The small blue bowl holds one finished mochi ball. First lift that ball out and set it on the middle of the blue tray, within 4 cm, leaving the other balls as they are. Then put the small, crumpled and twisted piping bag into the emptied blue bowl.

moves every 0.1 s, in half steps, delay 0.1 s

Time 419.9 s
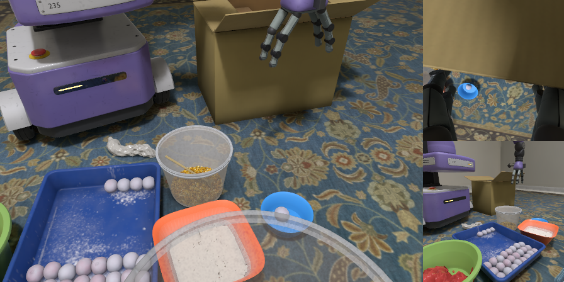C540 R542582423500600500589500545126t518426647i518574647m482574647r482426647e489457421

R500502500
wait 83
R498502489t500504500i500496500m500496500r500504500
R496502477t500510500i500490500m500490500r500510500
R495502462502502500500t500512500i500488500m500488500r500512500
R493504452504504501500t500510500i500489500m500489500r500511500
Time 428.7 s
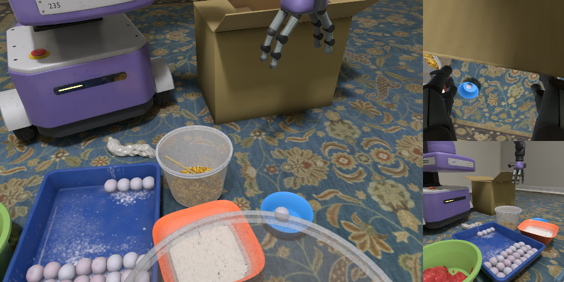C540 R542582421500600500589500545123t518430647i518569647m482569647r482431647e489457420

R491506439504504501500t500507500i500489500m500489500r500510500
R491508429504502501500t500506500i500489500m500489500r500511500
R490510423504502501500t500505500i500489500m500489500r500511500
R488512421504504501500t500506500i500489500m500489500r500511500
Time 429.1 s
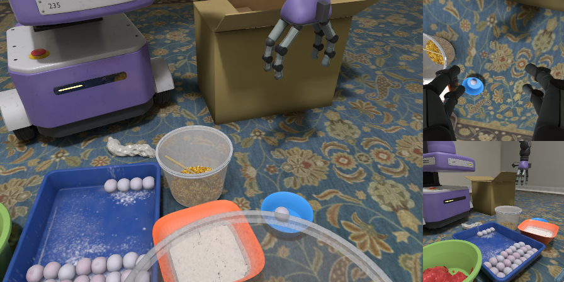C540 R540583408499600503590499543098t518442647i518555647m482555647r482444647e486459410

R488516421504504501500t500507500i500489500m500489500r500511500
R490520423504502501500t500508500i500489500m500489500r500511500
R490526425504502501500t500508500i500489500m500489500r500511500
R489532427504504501500t500509500i500488500m500488500r500512500
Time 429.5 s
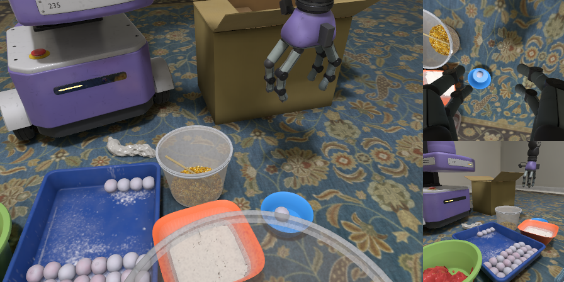C540 R538586391499600506591499541077t518450647i518542647m482542647r482457647e482465399

R490542431504504501500t500509500i500488500m500488500r500512500
R491550437t500509500i500488500m500488500r500512500
R492558446502502500500t500511500i500494500m500494500r500506500
R493564452504504501500t500512499i500495499m500495499r500505499
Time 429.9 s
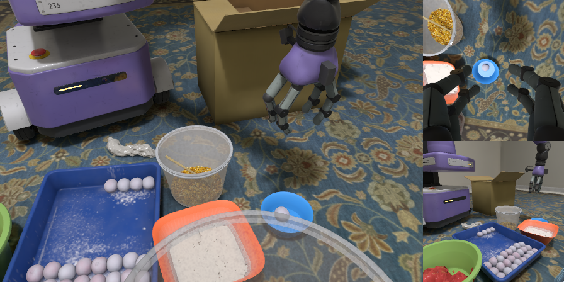C540 R536595375498600509592498539053t518461647i518529647m482529647r482471647e480476389

R495570460504504501500
R496574469504504501500t500507498i500487496m500487496r500514496
R498576477t500501500i500499500m500499500r500501500
R499576482502502500500t500503500i500497500m500497500r500503500
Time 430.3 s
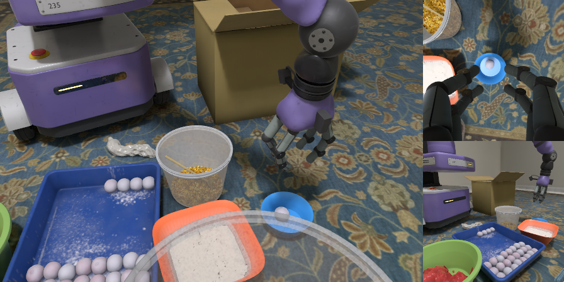C540 R534609366497599513593498536035t518473646i518523646m482523646r482477646e480492384

R498568487502504500500t500511498i500489497m500489497r500511497
R498556491502504498500t500500501i500503501m500503501r500497501
R499540496t500499501i500505501m500505501r500495501
R500530498502500500500
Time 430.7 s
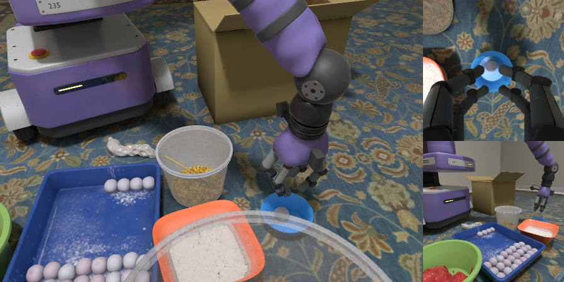C540 R534624364498599515594497534019t518480645i518515644m482515644r482485644e480508383

R502516498i500505501m500505501r500495501
hold
hold
hold
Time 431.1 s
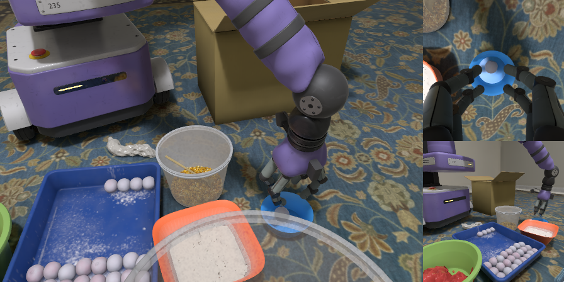C540 R534627363497599516594497534033t518475647i518524647m482524647r482476647e480513384

hold
hold
R500504498
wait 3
R500516502t500505500i500495500m500495500r500505500
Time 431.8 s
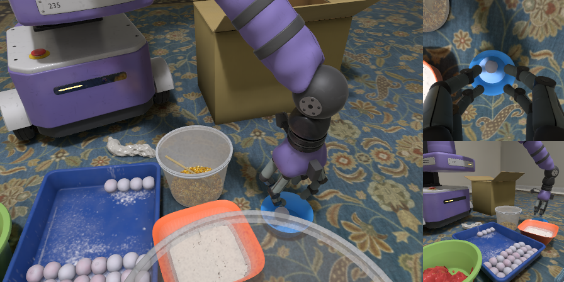C540 R534628363497599516594497534033t518475647i518524647m482524647r482476647e480513384

R500534502
R499552504t500505500i500495500m500495500r500505500
R499560504500500502500t500503499i500495499m500495499r500505499
R498554502t500509497i500487496m500487496r500513496
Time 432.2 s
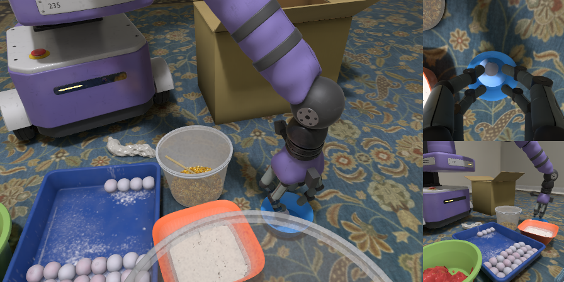C540 R534634363497599516594497534024t518480647i518520647m482520647r482480647e480520385

R500542498500500500500t500503499i500497499m500497499r500503499
R502532498t500499501i500502501m500502501r500498501
R502528500
R502524498
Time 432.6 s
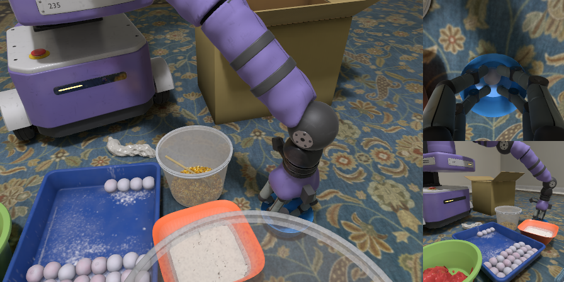C540 R533644364496599516594498534014t518484645i518514645m482514645r482486645e480533390

R502522500i500503501
R500520502i500505501r500496501
R497516504502500500500i500507502r500493502
Ri500508502m500504501r500490502
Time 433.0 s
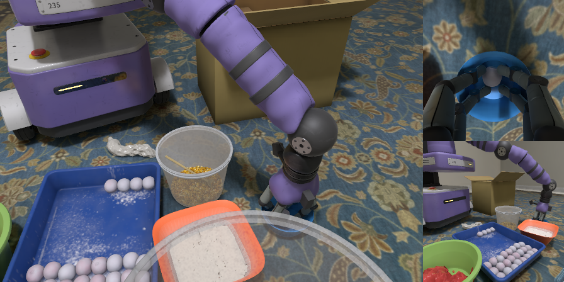C540 R534646363497599516594498534016t518482647i518513645m482515646r482488645e479540393

Ri500510502m500505501r500489502
Rt500503500i500503502m500500501r500496502
Rt500505500i500499502m500497501r500500502
Rt500505500
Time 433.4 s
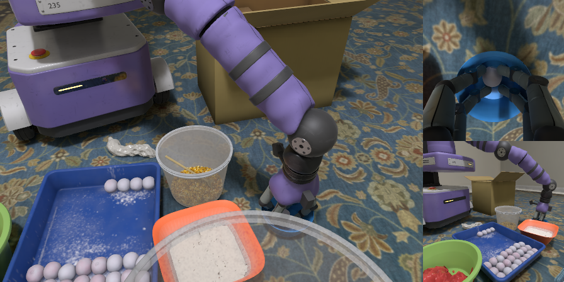C540 R534646363497599516594498533015t518483647i518513646m482515646r482489645e479540393

R495512503t500505500i500499501m500497500
Rt500503499i500496499m500496499r500503500
Rt500503499i500495498m500496499r500503499
Rt500503499m500496499r500503500
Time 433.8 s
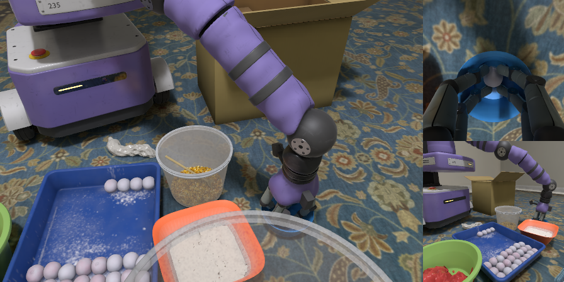C540 R534646363497599516594497533010t518487647i518512647m482512646r482491646e479540393

R497510504
R497502504
R497492504
R500476500i500497499
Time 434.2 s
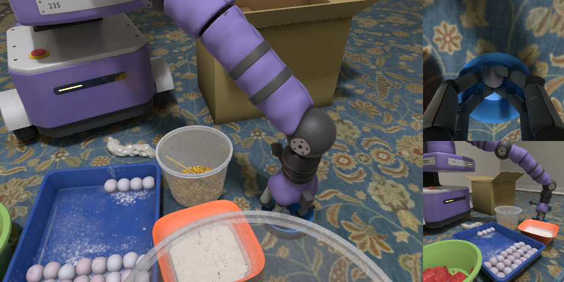C540 R533646364497599516594498534007t518488647i518511646m482509645r482493646e479539392

R502462498r500501499
R500448498t500502499i500497499m500499500
R500438500
R500444498i500497499
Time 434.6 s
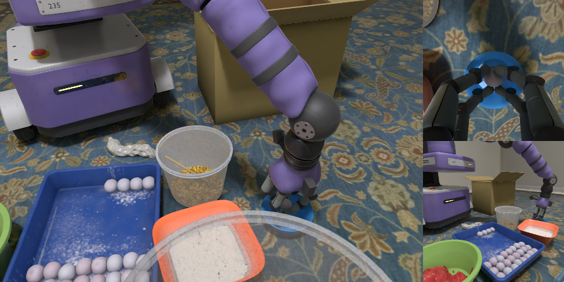C540 R533636364497599517594497534006t518488646i518510646m482509645r482493645e480525387

R500462500
R500480500
R500494500
hold
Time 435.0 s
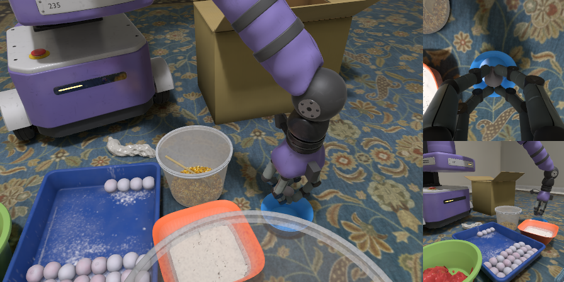C540 R533629364497599517594498533006t518488646i518510646m482509646r482493645e480514384

hold
R496488499500498500500
R488468498498496500500
R478446496498492500500
R468434496498488500500
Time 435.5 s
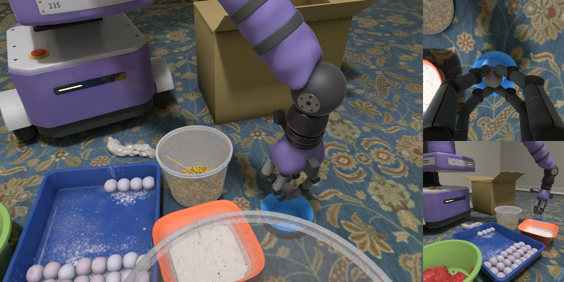C540 R532625364497599516594498535005t518488646i518509646m482508646r482493645e480509383

R449432492496484497500
R429438489496482497500
R413454488496484499500
R405470488496484499500
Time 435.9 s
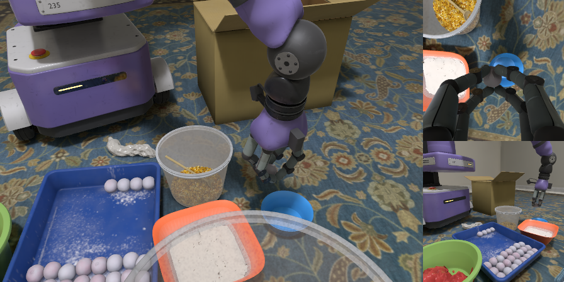C540 R521611362497599513589497545005t518488646i518509646m482508646r482493645e473488378

R399486485498484500500
R397498485498484498500
R397504487496482497500
R397506487496482499500
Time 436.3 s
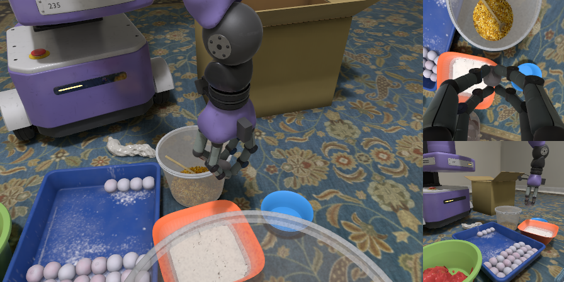C540 R499606359497599510583497556005t518488646i518509646m482508646r482493645e461475373

R397508485496484499500
R397510485496484499500
R399512485496484499500
R399520485496484499500
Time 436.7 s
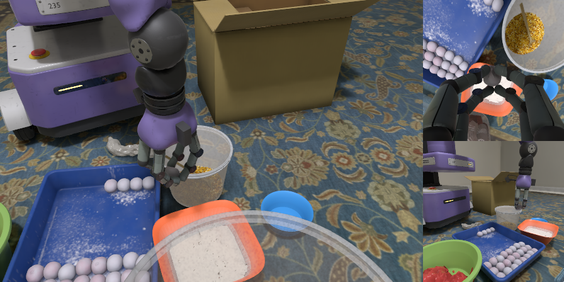C540 R476607355497600506575498567005t518488646i518509646m482508646r482493645e450470369

R401528486496484497500
R405538486496484497500
R411550487496484499500
R421562489496484499500
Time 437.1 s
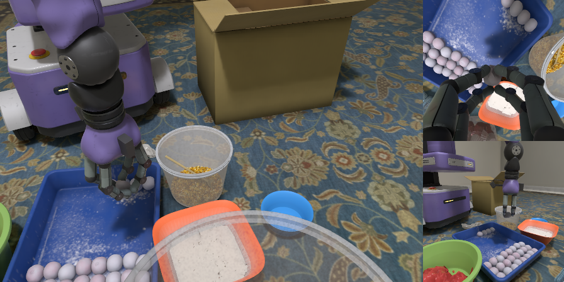C540 R454613352499600503566499575005t518489646i518509646m482508646r482493645e439471364

R435578490496486497500
R449588492496488499500
R466590496498490500500
R482584497
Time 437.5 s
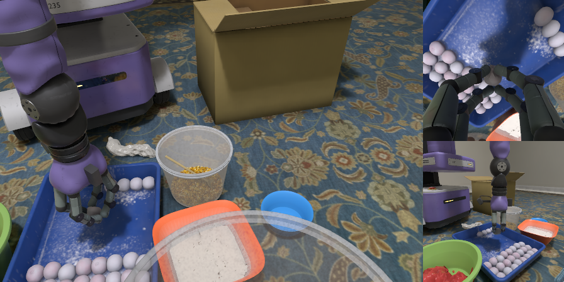C540 R441627350500600501558499581005t518489646i518509646m482508646r482493645e436485359

R492566499498498500500
R496546499
R496532499
R498524500
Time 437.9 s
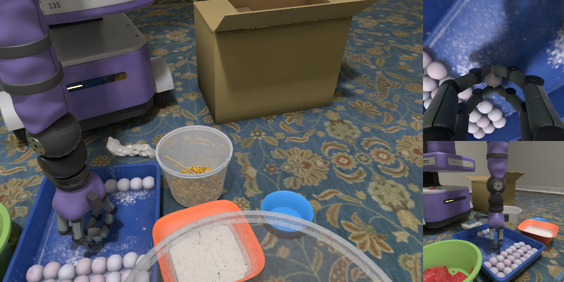C540 R437644350500600500555500584005t518489646i518509646m482508646r482493645e436499358

R500514498
hold
R500504502
hold
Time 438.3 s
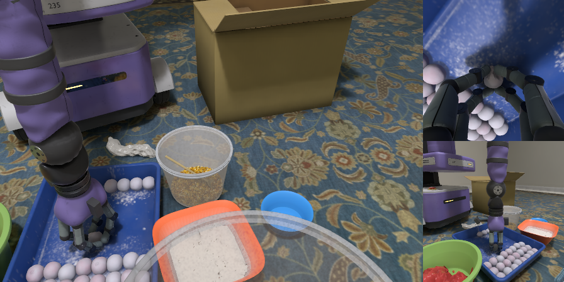C540 R437647349500600500555500584004t518489646i518509645m482508646r482493645e437502358

hold
Rt500499500i500501500m500502500r500497501
Rt500495500i500507501m500507501r500492501
Rt500493500i500510501m500510501r500489501
Rt500493500i500510501m500509501r500489501
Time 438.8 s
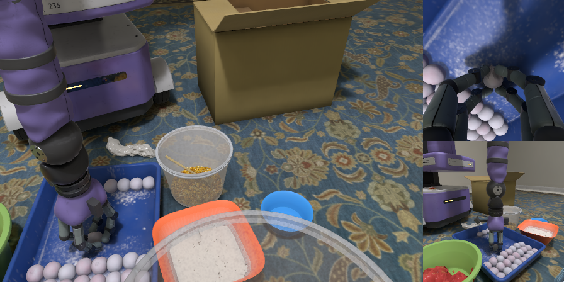C540 R437647349500600500555500584010t518486646i518511646m482512646r482489646e437502358

Rt500496501r500493501
hold
Ri500501500r500499500
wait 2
R500488500t500495500i500505500m500506500r500495500
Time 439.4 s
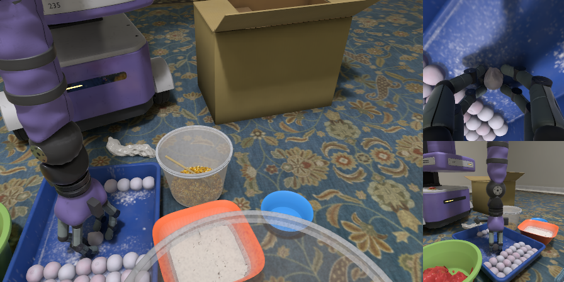C540 R437647350500600500555500584023t518481647i518519646m482519647r482481646e437502358

R500472500t500489500i500511500m500511500r500489500
R500454502500496500500t500484500i500516500m500516500r500484500
R501440506502492500500t500486500i500515500m500515500r500485500
R501424516502486500500
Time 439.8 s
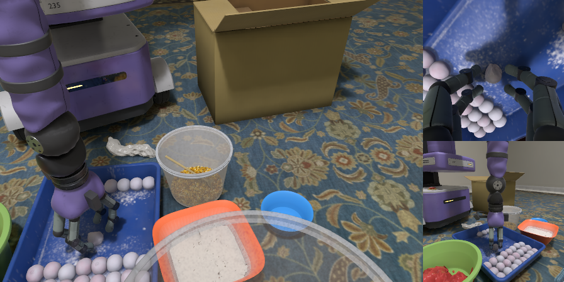C540 R436641350500600500554500584041t518471647i518528647m482528647r482472647e437496358

R502414531504478501500
R505420552504474501500
R505434572504474501500
R508454589504474501500
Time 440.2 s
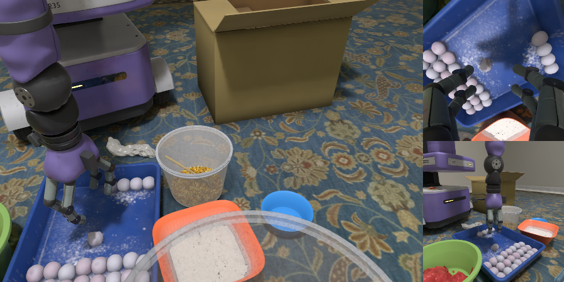C540 R437623357499600502541499591059t518463647i518538646m482537647r482463646e439478362

R508472597504474501500
R508488601504474501500e598498555
R507498603504474501500e593512556
R507508603504474501500e596530563
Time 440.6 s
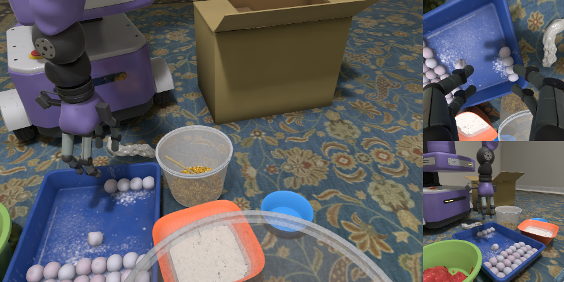C540 R439615378499600504522497598060t518462647i518538646m482538647r482462646e461473374

R507514603504474501500e595542569
R506522601504474501500e588554571
R506530597504474501500
R507540585502480500500
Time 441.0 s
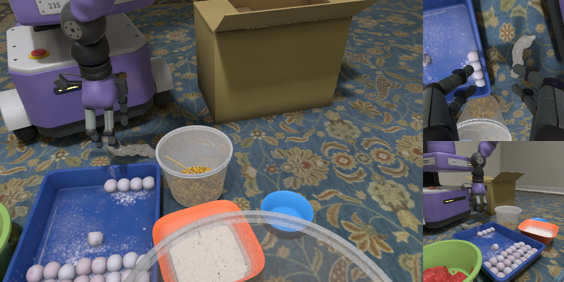C540 R440617400497600506502494600060t518462647i518538646m482538647r482462646e482484389

R505546570502488500500
R503542549502494500500
R501532529
R502518513
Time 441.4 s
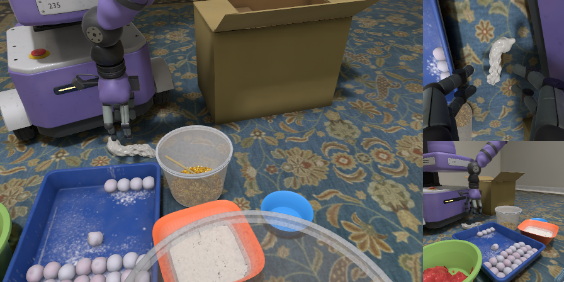C540 R441626416496600507491493599060t518462647i518538646m482538647r482462646e494499402

R501508504
hold
hold
R502518498
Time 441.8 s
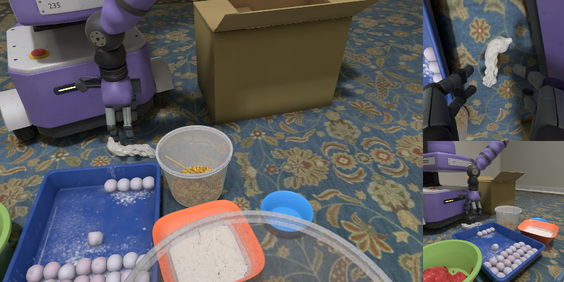C540 R441628418496600507491492599060t518462647i518538646m482538647r482462646e495502403

R504538499500502500500
R504558501498504500500
R504568501
R502560500500502500500
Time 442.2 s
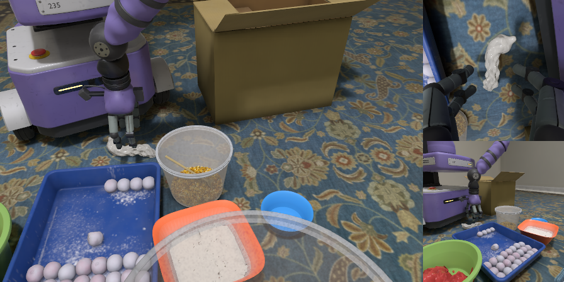C540 R442635417496600507492493599060t518462647i518538646m482538647r482462646e495509404

R500544500500504500500
R500534500
R500528500498502498500
R500518500
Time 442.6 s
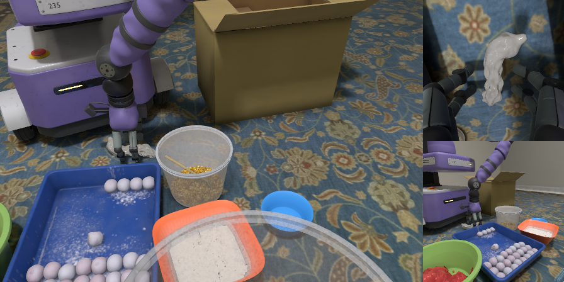C540 R442646417496600507494493600060t518462647i518538646m482538647r482462646e494518404

hold
hold
R500506502502500502500t500503500i500497500m500497500r500502501
Rt500509500i500492500m500492500r500508501
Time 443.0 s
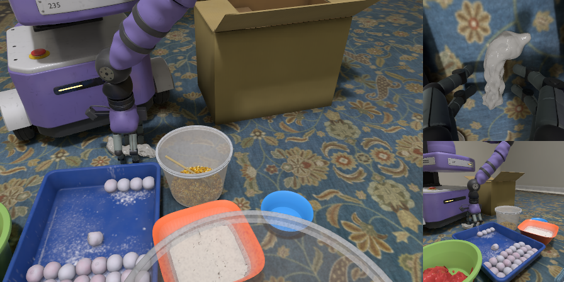C540 R442647417498600505495495600060t518463647i518538646m482538647r482463646e494520405

Rt500512500i500488500m500488500r500512501
Rt500513500i500488500m500488500
Rt500513499i500488500m500488500r500512500
Rt500513499i500488500m500488500r500512500
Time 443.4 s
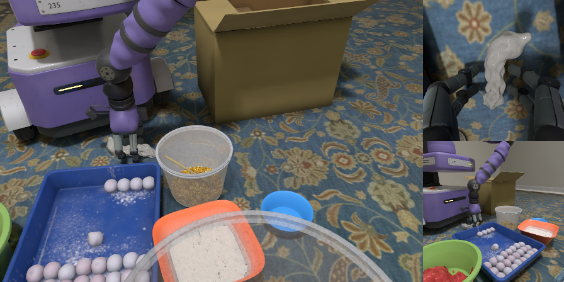C540 R442647417497600505495495600039t518474647i518528647m482528647r482468646e494520405

Rt500511500i500488500m500488500r500512500
Rt500505500i500489500m500489500r500512500
Rt500500499i500497499m500493499r500511500
Rt500505498i500495498m500495498r500502499
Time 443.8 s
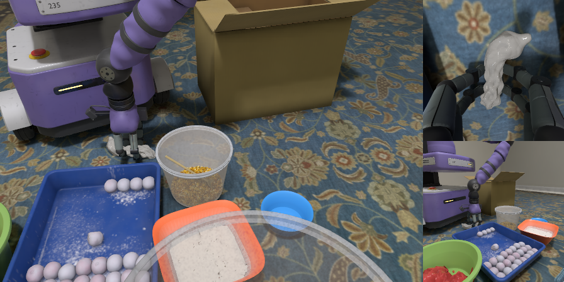C540 R442647417497600505495494600022t518482648i518520648m482519648r482478647e494520405

Rt500510497i500489496m500489496r500508498
Rt500514496i500484495m500484494r500512496
Rt500514495i500482493m500482493r500514495
hold
Ri500483494m500484494
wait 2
R500492498
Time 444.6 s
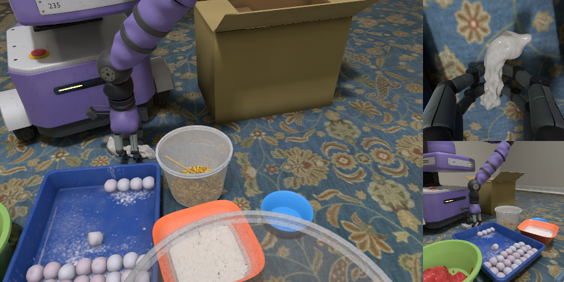C540 R442648417497600506495494600020t519483647i518519647m482517647r482480646e494520404

R503476494
R506456489
R511438486r500513496
R519420483
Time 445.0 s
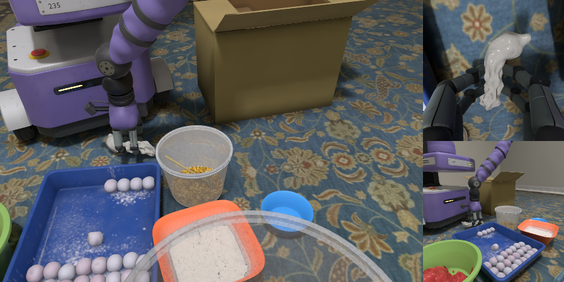C540 R443642416497600506495494600020t519483647i518519647m482517647r482480646e494514403

R526408478
R533402478500500498500e480360488
R539404477499500496500e467356490
R550412471499498492500e456362494
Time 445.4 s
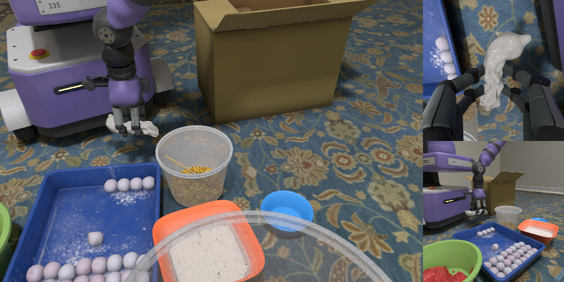C540 R449622412498600506495494600020t519483647i518519647m482517647r482480646e493490401

R561422467498498489500e447370498
R573438459498500487500e442390495
R582454454499500486500e445416492
R591474450497498485500e452444483
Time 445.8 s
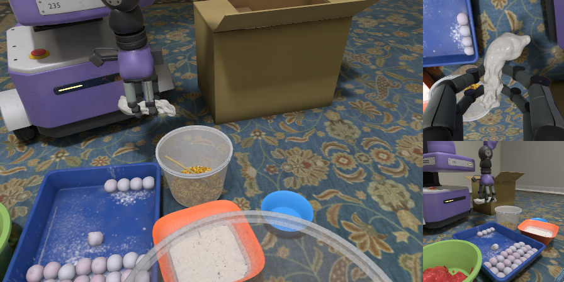C540 R462604404505600505494496600020t519483647i518519647m482517647r482480646e483463400

R595490451497498485500
R597498449497498485500
R595500449497500485500
R595502449497500485500
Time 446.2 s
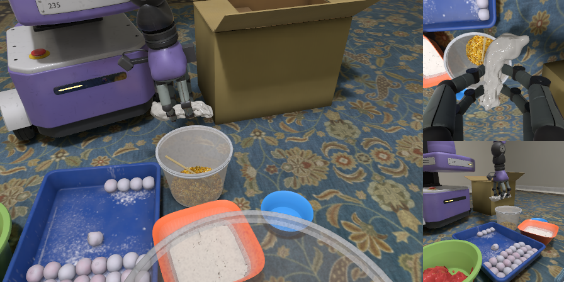C540 R483600393516599502492499600020t519483647i518519647m482517647r482480646e475457396

R595502449497498485500
R595502449497498485500
R595502447497500485500
R595504447497500485500
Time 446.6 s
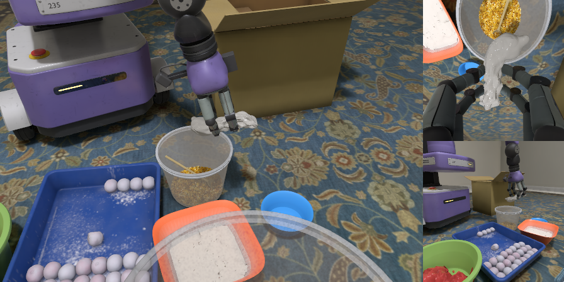C540 R504600382526596500491502600020t519484647i518519647m482517647r482480646e471460388

R595504447497498485500
R593508448497498485500
R589518447497498485500
R580542454497498485500
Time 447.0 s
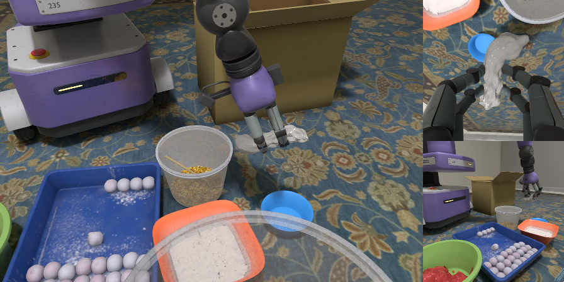C540 R526601370536593498491505599019t519484647i518519647m482517647r482480646e466470379

R567566460497500485500
R548584474498500487500
R527588487498500491500
R511572494
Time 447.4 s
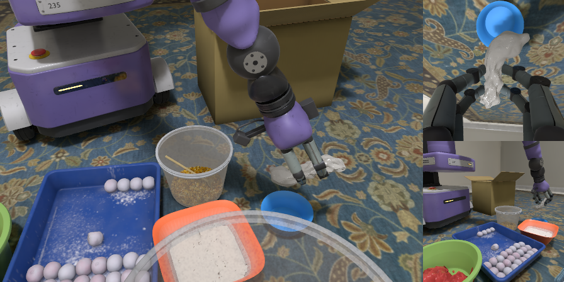C540 R541614361545589497491508599019t519484647i518519647m482517647r482480646e467490373

R504548499
R502526500
hold
hold
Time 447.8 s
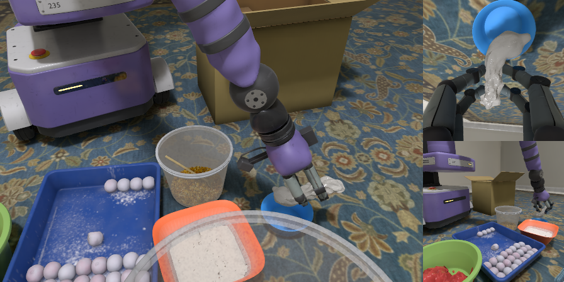C540 R543625360547588496491509599019t519484647i518519647m482517647r482480646e469501373

hold
R500516502
R502534502
R501548504
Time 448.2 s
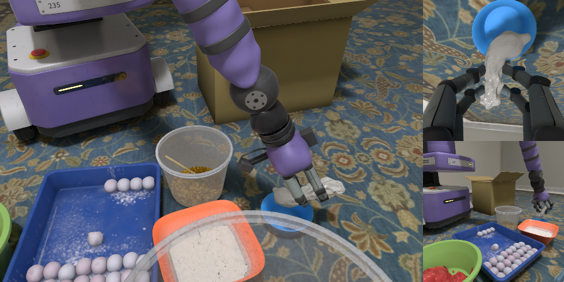C540 R543626360547588496491509599019t519484647i518519647m482517647r482480646e469502373

R502550502
R500542502
R500530500
R500524500
